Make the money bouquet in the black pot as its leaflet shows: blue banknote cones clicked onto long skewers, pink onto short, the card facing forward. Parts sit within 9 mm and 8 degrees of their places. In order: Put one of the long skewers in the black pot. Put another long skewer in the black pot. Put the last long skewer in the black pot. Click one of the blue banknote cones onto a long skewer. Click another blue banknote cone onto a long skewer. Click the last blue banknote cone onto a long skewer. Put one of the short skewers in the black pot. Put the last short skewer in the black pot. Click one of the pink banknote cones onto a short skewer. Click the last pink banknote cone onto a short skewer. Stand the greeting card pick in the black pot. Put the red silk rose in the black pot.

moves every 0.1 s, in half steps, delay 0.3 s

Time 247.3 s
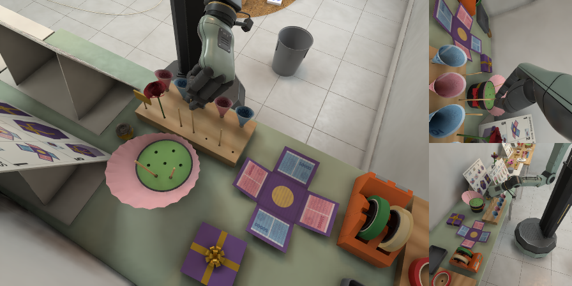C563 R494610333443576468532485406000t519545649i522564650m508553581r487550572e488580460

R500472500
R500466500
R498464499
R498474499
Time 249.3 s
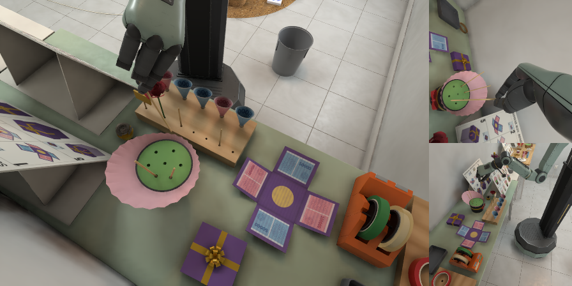C563 R473580317455585474518480404000t519545649i522564650m508553581r487550572e487576439

R461528462499504493500t502506498i500496499m500500499r500501499
R476524475498502495500
R490514487
hold
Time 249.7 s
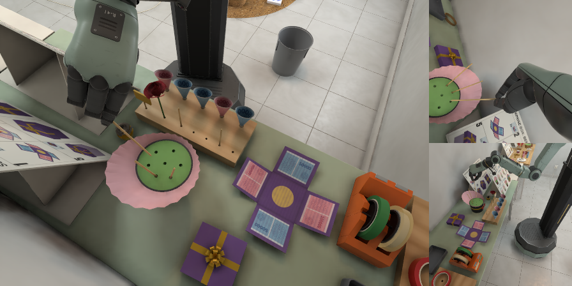C563 R460585305461589476512479403000t519545649i522564650m508553581r487550572e482571428

hold
hold
R500500500
R500506504497502501500
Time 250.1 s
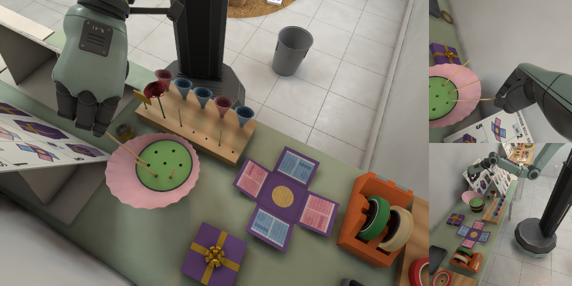C563 R457588302462589476511478403000t520546648i522565651m508553580r487551571e480570426

R499514513495502502500
R503518514495502502500
R503516508
R504516502
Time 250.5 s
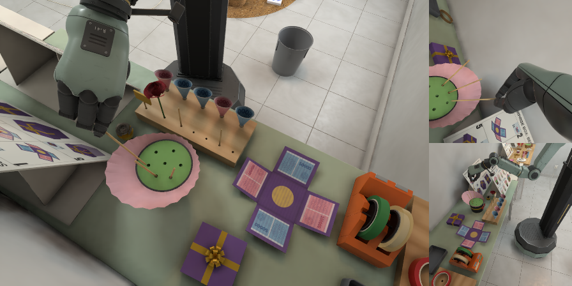C563 R457589303461589475510477403000t520546648i522565651m508553580r487551571e480571427

R504518500
R506522500
R509528499
R509532499
